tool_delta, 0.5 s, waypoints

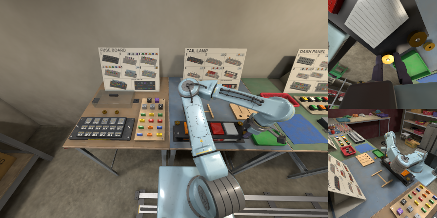R 403 503 268, -1 100 1, 52 0 85, 23. Base. Camera 575, 0 76 66, 100 0 0

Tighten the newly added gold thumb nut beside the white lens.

R492498501500500457512 B500500500
